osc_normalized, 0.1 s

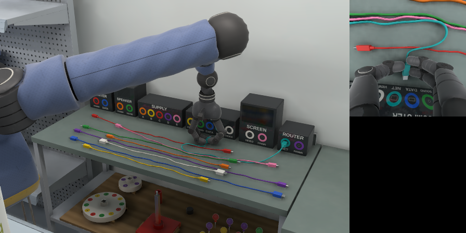R 819 -281 7, 0 0 -100, -27 96 0, 5, tips 0 -18 160, 15 6 161, -15 13 163. Base. Camera -396 -1181 824, 68 60 -42, 65 -76 -2

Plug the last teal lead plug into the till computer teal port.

[0.000, 0.000, 0.000, 0.000, 0.000, 0.000, 1.00, 0.000, -0.081, 0.044, 0.000, 0.100, 0.031, 0.000, 0.081, 0.031, 0.000, 0.000, 0.000]
